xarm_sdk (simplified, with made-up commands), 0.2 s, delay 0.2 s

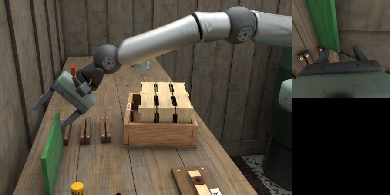R 923 89 95, 73 0 -69, 69 0 73, 78. Camera 779 827 437, -15 -92 -37, -99 16 1
arm.set_servo_cartesian([923.3, 89.3, 94.9, 133.5, 0.2, 89.8])
arm.set_gripper_position(605)

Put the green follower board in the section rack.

arm.set_servo_cartesian([897.9, 88.9, 93.8, 134.2, 0.1, 89.9])
